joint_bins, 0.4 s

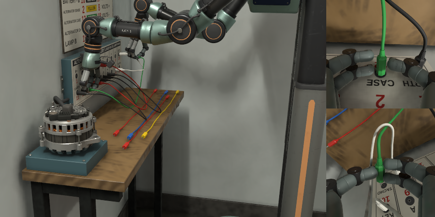R joints 29 -5 85 -6 -105 -64, 589 -215 189, 15 -3 -99, 43 90 4, 6, tips 0 -12 130, 12 11 131, -12 11 131. L joints 43 -8 51 -6 -85 -86, 661 160 130, 14 0 -99, 1 100 0, 17, tips 0 18 130, 12 -17 130, -12 -17 130. Torso joints 819. Base. Camera 101 1460 501, 20 -93 -30, -98 -22 1

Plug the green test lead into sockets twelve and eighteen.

126 134 134 137 129 154 0 128 128 128 128 128 128 128 128 128 128 128 127 128 128 128 35 128 128 128 128 128 128 128 128 128 128 128 128 128
